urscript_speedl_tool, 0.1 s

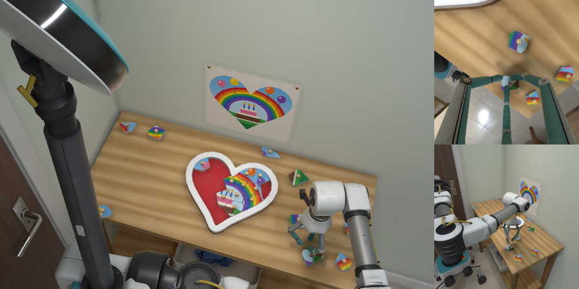R 299 1413 620, 0 100 1, 99 0 -10, 22, tips 0 -17 200, 15 9 200, -15 9 199. Base. Camera 1472, 2 82 57, 100 -2 0

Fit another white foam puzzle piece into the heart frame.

speedl(in_tool([-0.040, 0.044, 0.020, 0.00, 0.00, 0.00]), a=5)
rq_move(224)
set_thumb([0.000, 0.000, 0.000])
set_index([0.000, 0.000, 0.000])
set_middle([0.000, 0.000, 0.000])
set_base([0.000, 0.000, 0.00])
